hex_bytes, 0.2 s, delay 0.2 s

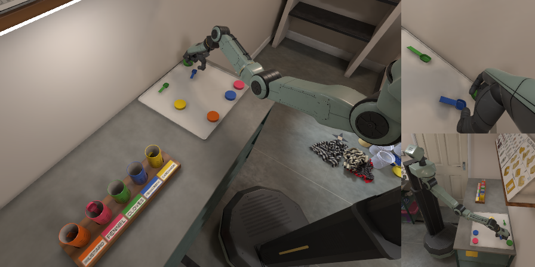R -1 783 974, -1 100 0, -84 -1 55, 24, tips 22 26 129, 22 86 130, 8 52 90, -13 49 80. Base. Camera 822, 3 83 56, 100 -4 0

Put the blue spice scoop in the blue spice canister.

7FB8048B6800800800CC1800800800800800800800800800800800800800800800
